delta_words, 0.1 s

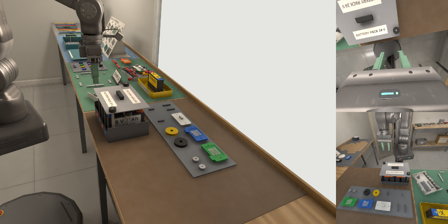R -234 317 800, 0 100 0, 35 0 -94, 40. Base. Camera 1433, 4 48 88, 100 -8 0

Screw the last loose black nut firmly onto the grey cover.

R left 5 up 3
